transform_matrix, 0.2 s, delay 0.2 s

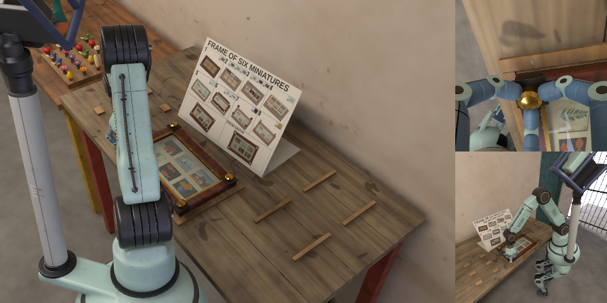R 362 255 39, 0 1 -100, 27 -96 -1, 21, tips 0 -20 132, 15 8 132, -15 9 132. Base. Camera -608 -363 1075, 70 20 -69, 29 -96 1
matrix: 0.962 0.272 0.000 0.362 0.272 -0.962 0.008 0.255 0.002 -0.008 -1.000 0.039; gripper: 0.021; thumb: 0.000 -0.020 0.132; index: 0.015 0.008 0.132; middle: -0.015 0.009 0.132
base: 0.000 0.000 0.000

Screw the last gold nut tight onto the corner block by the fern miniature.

matrix: 0.855 -0.519 0.000 0.361 -0.519 -0.855 0.006 0.254 -0.003 -0.005 -1.000 0.040; gripper: 0.005; thumb: 0.000 -0.016 0.130; index: 0.008 0.005 0.128; middle: -0.010 0.005 0.128
